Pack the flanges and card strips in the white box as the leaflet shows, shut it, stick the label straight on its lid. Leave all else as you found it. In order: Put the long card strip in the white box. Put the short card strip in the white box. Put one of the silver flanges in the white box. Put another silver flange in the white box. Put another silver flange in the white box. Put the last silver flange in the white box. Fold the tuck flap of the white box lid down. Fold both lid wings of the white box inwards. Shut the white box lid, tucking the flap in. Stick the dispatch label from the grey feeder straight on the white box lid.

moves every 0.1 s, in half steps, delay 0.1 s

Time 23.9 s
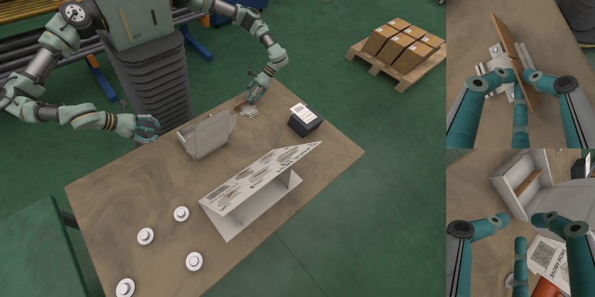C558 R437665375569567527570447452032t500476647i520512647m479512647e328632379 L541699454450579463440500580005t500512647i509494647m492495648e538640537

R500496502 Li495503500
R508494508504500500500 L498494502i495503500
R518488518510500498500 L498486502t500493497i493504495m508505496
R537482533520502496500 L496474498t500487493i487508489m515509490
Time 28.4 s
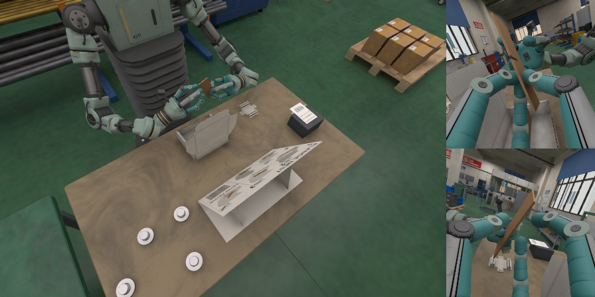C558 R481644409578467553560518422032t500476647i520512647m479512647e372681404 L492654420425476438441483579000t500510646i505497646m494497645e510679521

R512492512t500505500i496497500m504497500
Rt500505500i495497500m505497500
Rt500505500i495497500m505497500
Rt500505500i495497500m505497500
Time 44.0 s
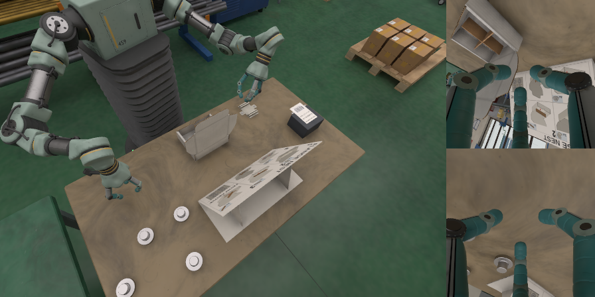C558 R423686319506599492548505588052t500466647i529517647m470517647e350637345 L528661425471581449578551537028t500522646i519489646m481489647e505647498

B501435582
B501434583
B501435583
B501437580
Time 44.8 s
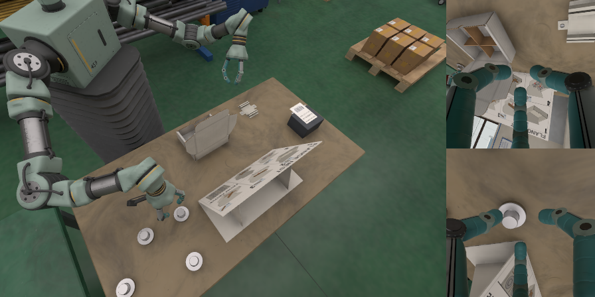C558 R461686308508600495509504599052t500466647i529517647m470517647e387637300 L515661446494582442556550566028t500522646i519489646m481489647e461647504

B499467542
B499476531
B499485519
hold
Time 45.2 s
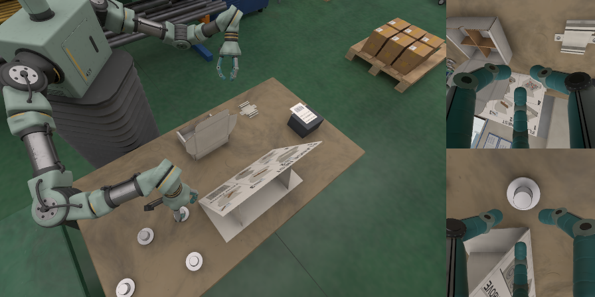C558 R470686308509600496499505600052t500466647i529517647m470517647e397637293 L511661451500582442550550571028t500522646i519489646m481489647e452647504

hold
hold
R498496502
L496496498
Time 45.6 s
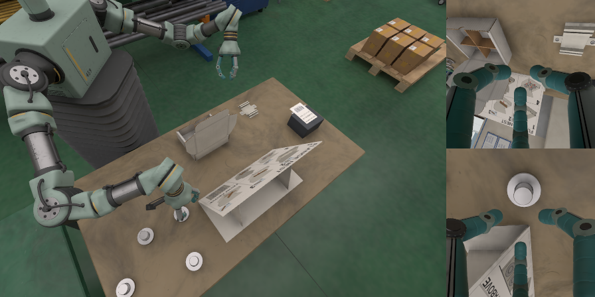C558 R470686309509599495499505600052t500466647i529517647m470517647e397637293 L511662452500581442550551571028t500522646i519489646m481489647e452647504

hold
hold
hold
hold
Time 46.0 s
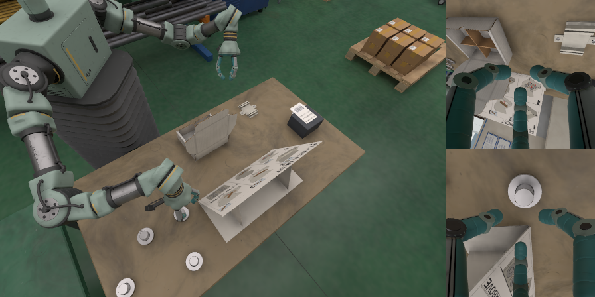C558 R470686308509599495499505600052t500466647i529517647m470517647e397637293 L511661451500582442550550571028t500522646i519489646m481489647e452647503

R492504500
R484512496500502500500
R476526490
R474536488500502500500m501500500
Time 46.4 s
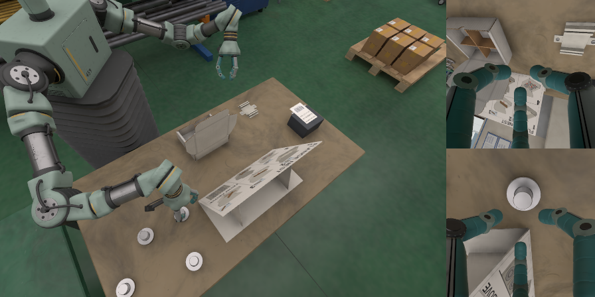C558 R468688307509599495500505600052t500466647i529517647m470517647e395638292 L511662451500581442550550571028t500522646i519489646m481489647e452647504

R478542490t500504499i494497498m506497498
R486540494t500502500i498499500m502499500
R494534500t500505499i493496498m507496498
R496528502t500502501i499500501m501499501
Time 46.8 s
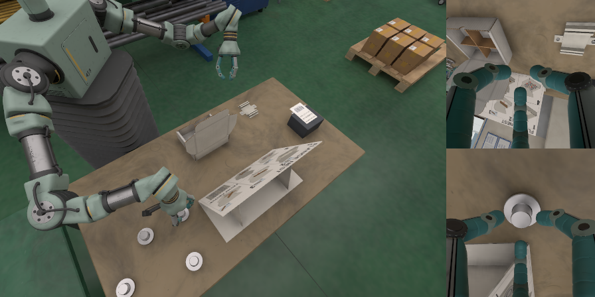C558 R465696306509600496501504600045t500469646i526515646m474515646e391641292 L511662451500582442550550571028t500522646i519489646m481489647e452647504

R498518502t500510501i492496501m508495501
R498510502498502500500t500511500i492495501m508495501
R498504502t500504500i497498500m503499500
Rt500510496i488493495m512493494
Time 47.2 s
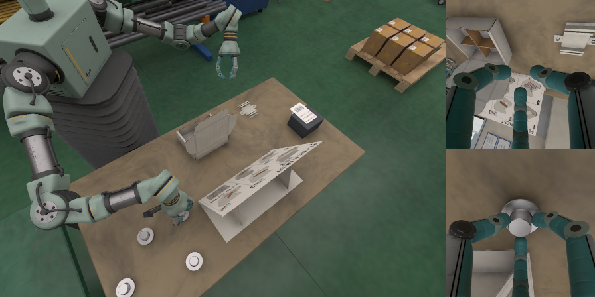C558 R465699306508600495501505600028t500478647i519511647m481511647e391642293 L511661451500582442550550571028t500522646i519489646m481489647e452647503

Rt500517491i479488487m521488487
Rt500525486i472483480m528483480
Rt500518491i479487487m520488488
Rt500516493i482489490m517490490
hold
Ri482488490
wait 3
R498494502
hold
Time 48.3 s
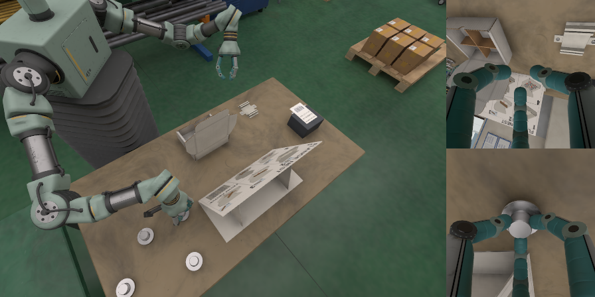C558 R465700306508600495501505600024t500479646i517510645m484509645e391643293 L511662451500582442550550571028t500522646i519489646m481489647e452647504

R498494500
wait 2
R498494502
hold
R498492502
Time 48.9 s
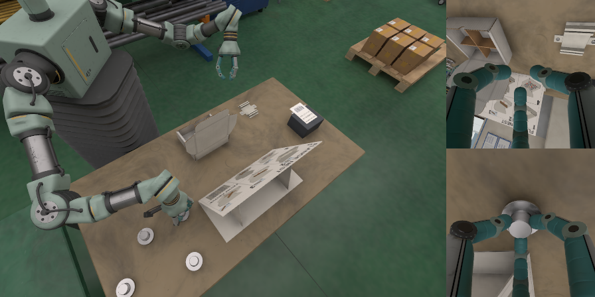C558 R465700306508600495501505600024t500479646i517510645m484509645e391642293 L511662451500582442550550571028t500522646i519489646m481489647e452647504

R498486502
R496476506
R492464512500498500500
R482458526
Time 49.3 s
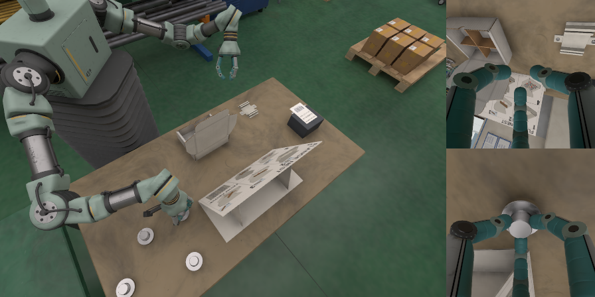C558 R465696307508600495501505600024t500479646i518510645m484510645e391641292 L511662451499582442550550571028t500522646i519489646m481489647e452647504

R471456546502498498500t500518490i479485486m519487487
R461460571502496498500t500521489i477484484m522486485
R453464589502496496500t500523487i474483481m525484482
R452468605
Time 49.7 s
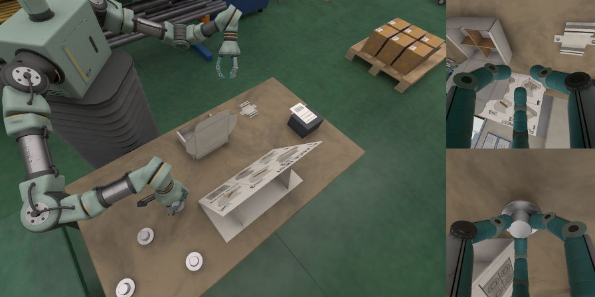C558 R459690317510599496499504600023t500479646i517510645m485509645e389638290 L511661451500582442550550571028t500522646i519489646m481489647e452647504

R454470613500498498500
R462468619m524484483
R470466620502500500500e558504527
R480466622504500502500
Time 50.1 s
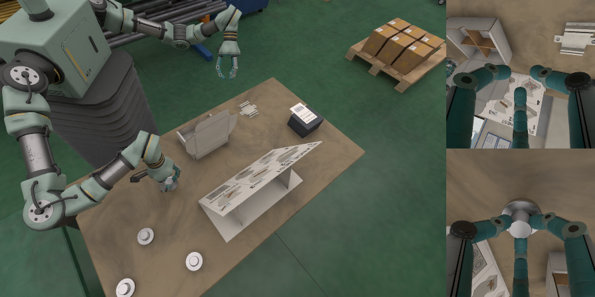C558 R452685340511599496499504600023t500480646i517510645m485509645e395637292 L511662451500582442550550571028t500522646i519489646m481489647e452647503

R490466622504502504500
R504466620504504506500
R520466618502508506500
R538470613502510508500
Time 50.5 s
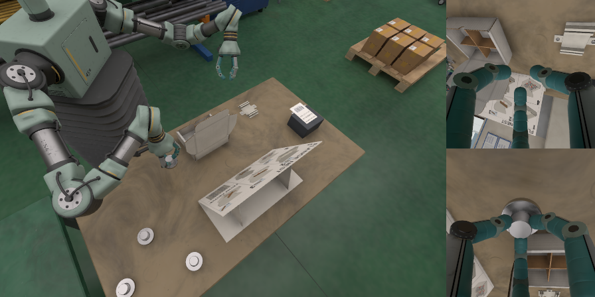C558 R452681358509600498501502600023t500480646i517510645m485509645e411635301 L511662451500582442550550571028t500522646i519489646m481489647e452647503

R556476609502514506500e605486590
R570484601502518506500
R581492593500522504500
R589496581498526500500i475482482
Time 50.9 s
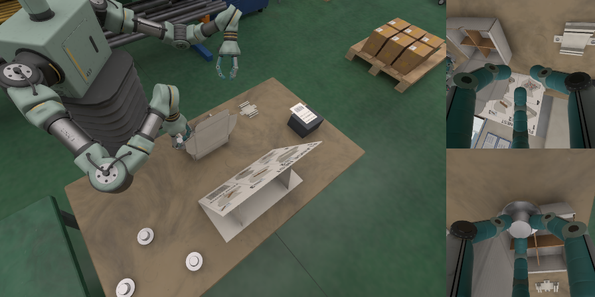C558 R466678379504600497513502599023t500480646i517510645m485509645e429632317 L511662452500582442550550571028t500522646i519489646m481489647e452647504

R591502573498528498500
R591506563498528496500e552510597
R589510553496526496500
R585512543496524496500
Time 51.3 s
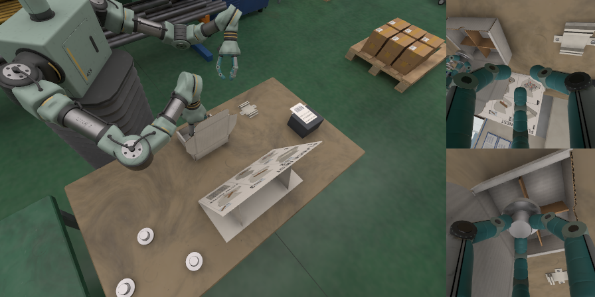C558 R481680389504600495528504596023t500480646i517510645m485509645e439631334 L511662452500581442550551571028t500522646i519489646m481489647e452647504

R577512533496522494500
R562508525498518496500
R542504515500514496500
R524500508500508496500
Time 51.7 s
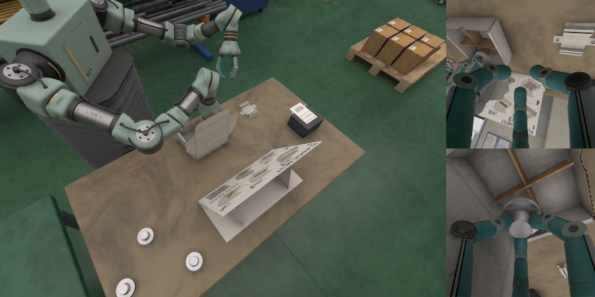C558 R493682395504600492539506592023t500480646i518510645m485509645e444632347 L511662452499581442550551571028t500522646i519489646m481489647e452647504

hold
hold
hold
L496496498
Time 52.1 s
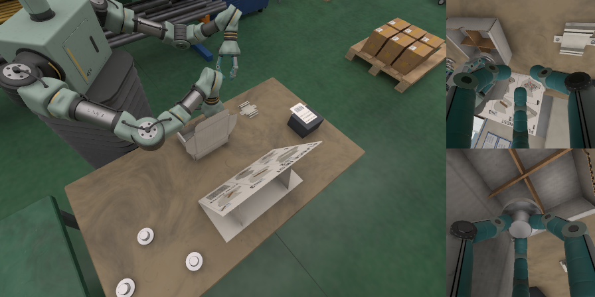C558 R495683395506599492540505591023t500480646i518510645m485509645e444632348 L511662452500581442550551571028t500522646i519489646m481489647e452647504

hold
R498496496
hold
hold
R496496496
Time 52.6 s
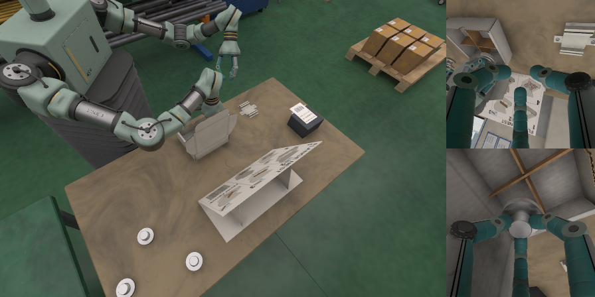C558 R495683395506599492540505591023t500480646i518510645m485509645e444632348 L511662452499581442550551570028t500522646i519489646m481489647e452647504

hold
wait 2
R498496498
R500500496502500500500
R502508492
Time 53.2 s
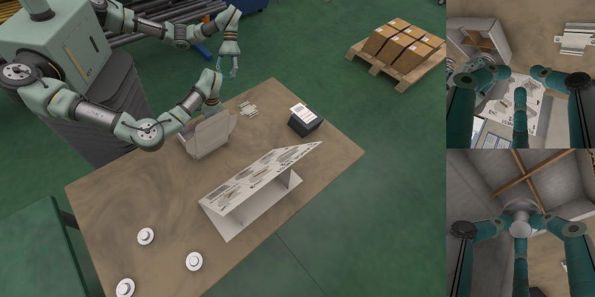C558 R495683394506599492541505591023t500480646i518510645m485509645e444633347 L511662452499581442550551570028t500522646i519489646m481489647e452647504

R502514488
R502522488502500500500
R502530490
R500536496
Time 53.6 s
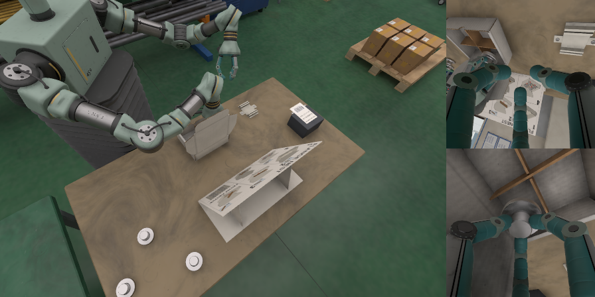C558 R496687393506600493540504591023t500480646i518510645m485509645e443636347 L511662452499581442550551570028t500522646i519489646m481489647e452647504

R498536498i475481482m523483483
R498532498
R498528496
R498520496
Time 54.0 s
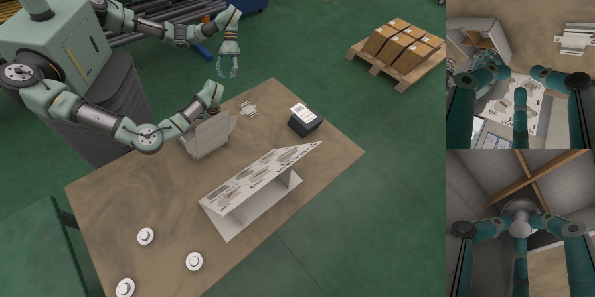C558 R496694392505600493540504591023t500479646i518510645m485509644e441640348 L511662452499581442550551570028t500522646i519489646m481489647e452647504

R498514496e494518510
R498508496
R498508496
R498508496500500500500
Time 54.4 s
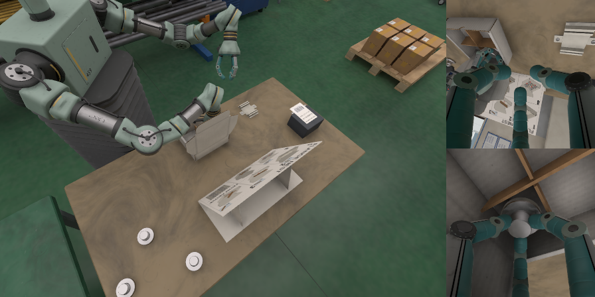C558 R497696392506600494540503591023t500479646i518509645m485509644e440642349 L511661452500581442550550570028t500522646i519489646m481489647e452647504

R498510496t500518491i481486488m518487489
Rt500507498i493495497m506496497
R496510496t500499500i500501500m499500500
Ri501501500m499501500
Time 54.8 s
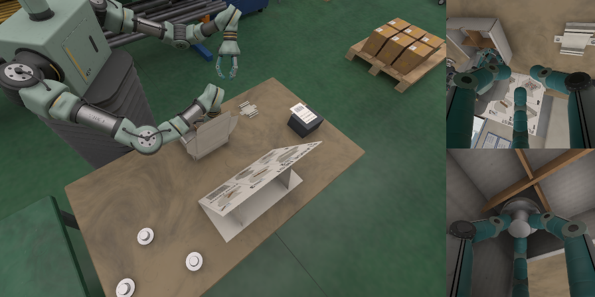C558 R497696392505600495540502592025t500477647i518509645m484509645e440642348 L511661452500581442550551570028t500522646i519489646m481489647e452647503

hold
hold
hold
R496502496
R494496496i502502501
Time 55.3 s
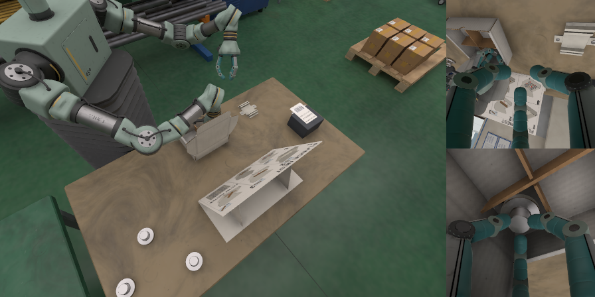C558 R497696392505600495540502592025t500477646i518509645m483509645e440642348 L511662452500581442550551570028t500522646i519489646m481489647e452647503

R492482496
R488468496t500501500
R474456496t500501500i501501501m498501500
R458456493500498500500t500499500i501501501m497502501
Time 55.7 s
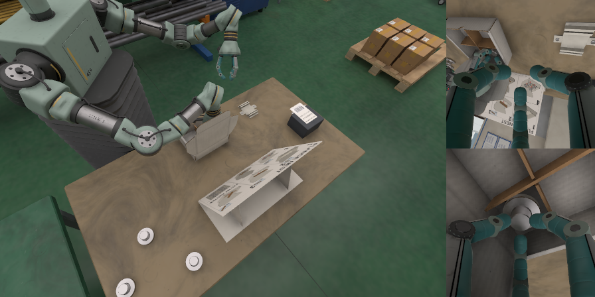C558 R495692391506600494540503591026t500478646i519510645m483509645e441640346 L511662452499581442550551570028t500522646i519489646m481489647e452647504

R436462487t500498501i501501501
R422468479500496502500m497502502
R410472471i501501500
R405474463498496504500
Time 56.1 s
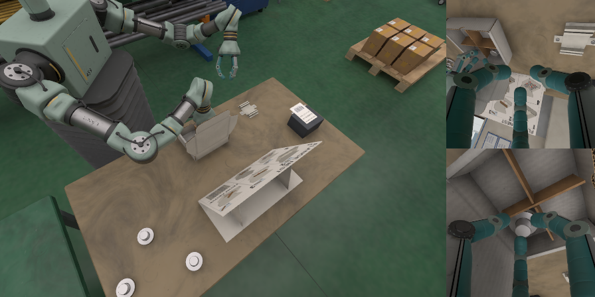C558 R483687389506600494539503592031t500476647i520511646m480512646e438636335 L511662452499581442550551570028t500522646i519489646m481489647e452647504

R399476454e467484425
R399478446498496504500
R399484434
R403488424500496504500
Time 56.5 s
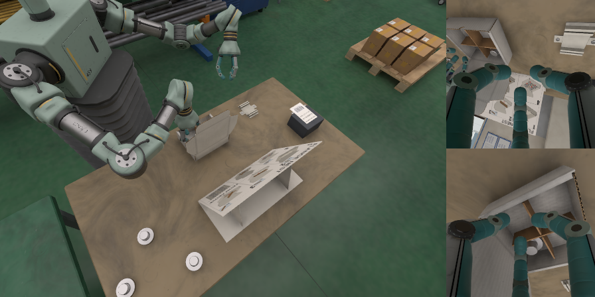C558 R466683379505600493537504593032t500476647i521512646m479512647e431633321 L511662452499581442550551570028t500522646i519489646m481489647e452647504

R409496411
R416502403498496502500t500496500i503502501m496502500e417504411
R426508395498496502500t500490500i508505501m491505500e407510417
R436510391i508505500
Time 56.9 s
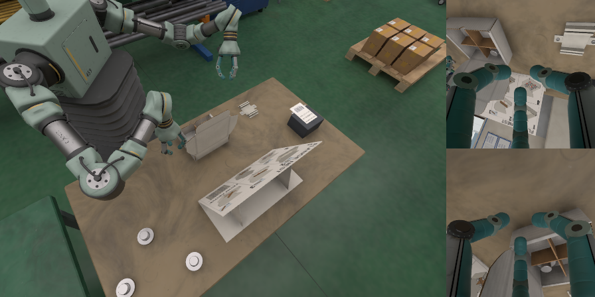C558 R449684360504600493534505594043t500470647i525515647m475514647e417632304 L511661451500581442550551570028t500522646i519489646m481489647e452647504

R448512385498498502500
R456512383498498500500
R462510381
R466508379500496500500
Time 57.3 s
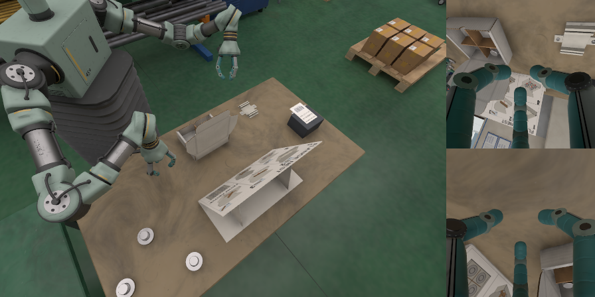C558 R442686342504600493533506594052t500466647i529517646m471517647e396632291 L511661451500581442550551571028t500522646i519489646m481489647e452647503

R470504376
R474502376
R476498376498498498500
R478498376
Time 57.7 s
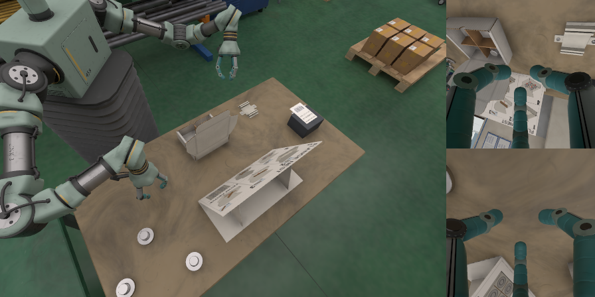C558 R437687317504600493531506595052t500466647i529517646m471517647e377626283 L511661451500581442550550571028t500522646i519489646m481489647e452647503

R482496376500498496500
R484494378
R488494384500498498500
R492494396500496498500
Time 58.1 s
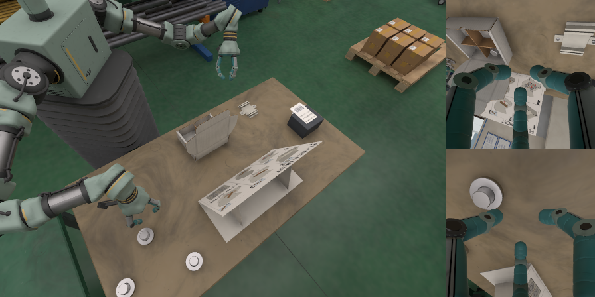C558 R435687297505600493531505595052t500466647i529517646m471517647e365618280 L511661451500582442550550571028t500522646i519489646m481489647e452647503

R495496420
R497496446
R498496474
hold
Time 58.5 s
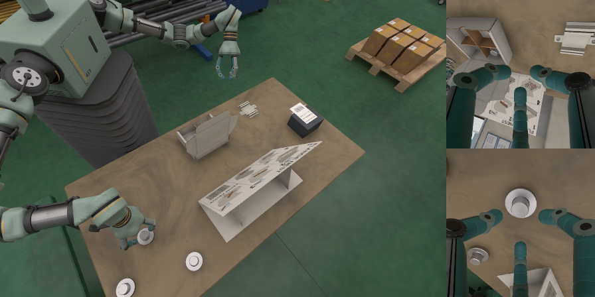C558 R435687285506600494529504595052t500466647i529517646m471517647e362615280 L511661451500582442550550571028t500522646i519489646m481489647e452647503

hold
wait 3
R500498506
hold
hold
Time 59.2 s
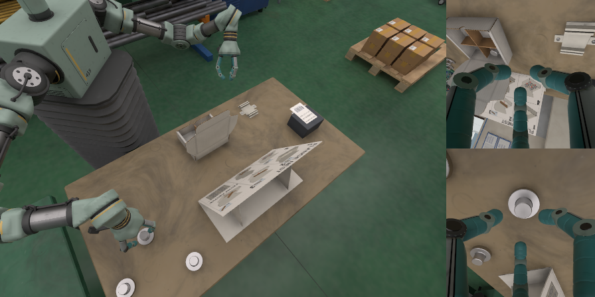C558 R435687285506600493530505595052t500466647i529517646m471517647e362615280 L511661451500582442550550571028t500522646i519489646m481489647e452647503

R498496504
hold
hold
R498502502t500501500m501500500
R498510500t500505499i495497499m506497498
